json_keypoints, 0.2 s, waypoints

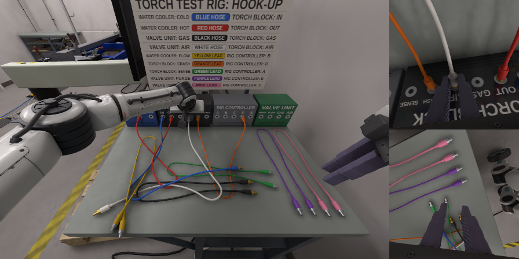R 339 -341 181, 11 17 -98, -85 53 0, 27. L 724 10 76, 60 -3 -80, 4 100 0, 14. Base. Head -2 41. Camera 155 -2 489, 76 -2 -65, -3 -100 0
{"right": {"points": [325.7, -361.3, 299.0, 358.7, -353.9, 181.5, 318.7, -328.6, 181.3]}, "left": {"points": [651.3, 13.4, 171.5, 724.5, 27.3, 75.9, 723.0, -7.1, 75.9]}, "base": [0.0, 0.0, 0.000], "head": [-0.027, 0.710]}

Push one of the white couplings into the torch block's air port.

{"right": {"points": [325.3, -361.1, 298.6, 358.5, -353.8, 181.0, 318.6, -328.3, 180.9]}, "left": {"points": [650.6, 13.4, 171.1, 723.2, 20.3, 75.3, 722.3, -0.2, 75.3]}}
